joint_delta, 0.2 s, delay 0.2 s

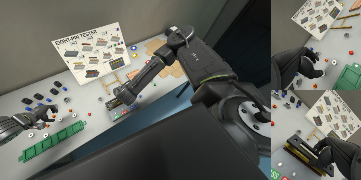R joints 86 27 -123 127 27 -75 112, 397 -43 894, -1 1 -100, 99 14 -1, 26, tips 13 19 104, 20 57 105, 5 57 105, -9 35 47, -18 35 43. L joints 87 85 -115 131 38 -43 57, 414 296 937, 0 0 -100, -98 20 0, 30, tips 13 -18 105, 20 -61 106, 6 -60 106, -8 -33 55, -18 -33 50. Torso joints 780. Base. Camera 115 -26 1434, 47 -21 -86, -40 -92 0

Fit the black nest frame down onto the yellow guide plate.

R493498497495493500502485t502525492i498487496m500489496r500501500l500500500 L500500500500500500500501t500500500i500499500m500500500r500500500l501500500
